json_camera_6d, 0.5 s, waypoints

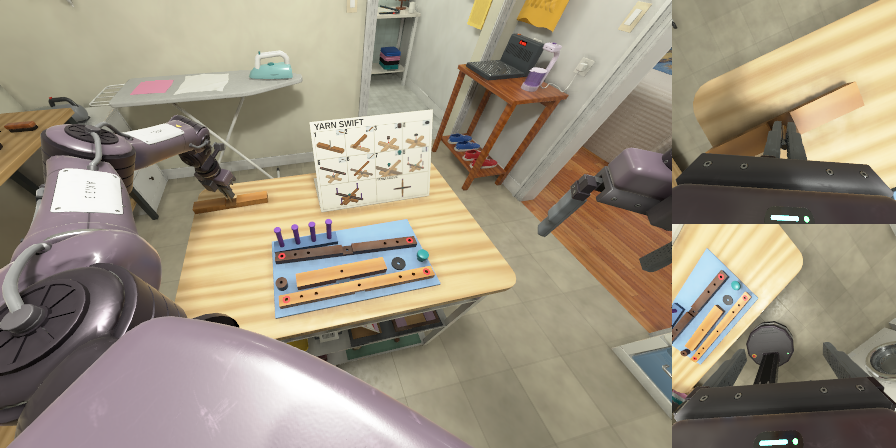R 356 26 323, 0 63 77, 88 37 -30, 110. L -385 -107 853, 6 46 88, 95 23 -19, 8. Base. Head 28 51. Camera 643, 0 -63 -78
{"right": {"position": [0.356, 0.026, 0.323], "rotation": [0.472, -0.683, 0.558, 0.882, 0.365, -0.299], "gripper": 0.110}, "left": {"position": [-0.385, -0.107, 0.853], "rotation": [0.291, -0.856, 0.427, 0.955, 0.230, -0.189], "gripper": 0.008}, "base": [0.000, 0.000, 0.000], "head": [0.492, 0.884]}

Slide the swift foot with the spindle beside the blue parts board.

{"right": {"position": [0.356, 0.026, 0.323], "rotation": [0.472, -0.683, 0.557, 0.882, 0.366, -0.298], "gripper": 0.110}, "left": {"position": [-0.350, -0.086, 0.816], "rotation": [0.291, -0.857, 0.426, 0.955, 0.230, -0.188], "gripper": 0.000}, "base": [0.000, 0.000, 0.000], "head": [0.491, 0.883]}
